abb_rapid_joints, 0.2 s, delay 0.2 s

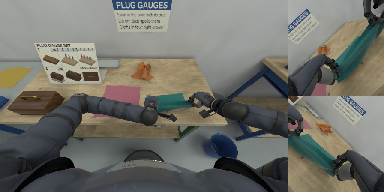R joints 72 89 -101 137 21 -39 67, 417 -287 1001, 19 5 -98, 95 24 20, 0, tips 17 45 122, 25 57 125, 5 54 124, -10 43 56, -22 42 51. L joints 59 14 -95 119 9 -96 90, 415 -61 961, 19 -4 -98, -96 19 -20, 0, tips 17 -45 122, 24 -59 125, 7 -56 124, -10 -43 56, -22 -42 51. Torso joints 792. Base. Head 0 54. Camera 122 0 1493, 58 0 -81, 0 -100 0
T_ROB_R: MoveAbsJ [71.9,89.0,-101.1,137.5,20.8,-39.5,66.8], vmax, fine, tool0;
T_ROB_R: g_MoveTo 0.0;
T_ROB_R: Set_thumb [17.5,45.2,121.9];
T_ROB_R: Set_index [24.6,57.1,125.1];
T_ROB_R: Set_middle [5.4,54.2,123.6];
T_ROB_R: Set_ring [-10.0,42.8,56.0];
T_ROB_R: Set_little [-21.6,41.6,51.3];
T_ROB_L: MoveAbsJ [58.6,13.8,-95.2,119.0,8.8,-95.8,89.8], vmax, fine, tool0;
T_ROB_L: g_MoveTo 0.0;
T_ROB_L: Set_thumb [17.3,-45.0,121.9];
T_ROB_L: Set_index [23.6,-59.2,125.0];
T_ROB_L: Set_middle [6.7,-55.6,124.3];
T_ROB_L: Set_ring [-10.0,-43.4,55.8];
T_ROB_L: Set_little [-21.8,-41.6,51.1];
Set_torso [791.7];
Set_base [0.0,0.0,0.0];
Set_head [0.1,54.4];

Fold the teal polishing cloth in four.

T_ROB_R: MoveAbsJ [71.6,88.7,-101.2,137.1,20.3,-39.3,67.2], vmax, fine, tool0;
T_ROB_R: Set_thumb [18.8,65.7,111.8];
T_ROB_R: Set_index [21.4,44.4,119.7];
T_ROB_R: Set_middle [5.2,43.9,118.2];
T_ROB_R: Set_ring [-10.1,42.7,55.9];
T_ROB_R: Set_little [-21.3,41.6,51.4];
T_ROB_L: MoveAbsJ [58.5,14.0,-95.3,118.8,8.8,-95.6,89.8], vmax, fine, tool0;
T_ROB_L: g_MoveTo 0.6;
T_ROB_L: Set_thumb [18.8,-64.9,111.8];
T_ROB_L: Set_index [21.6,-45.9,119.7];
T_ROB_L: Set_middle [5.5,-43.9,118.2];
T_ROB_L: Set_ring [-10.1,-43.0,55.7];
T_ROB_L: Set_little [-21.2,-40.7,51.3];
Set_base [0.2,0.0,0.0];
